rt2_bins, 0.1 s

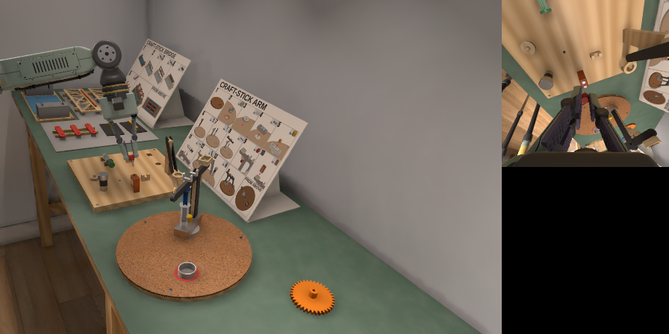R 657 109 110, -1 -37 -93, 83 -52 21, 12. Base. Camera 82 -665 560, 74 51 -44, 61 -78 13

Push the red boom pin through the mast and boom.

0 127 113 136 99 132 142 241 128 128 128
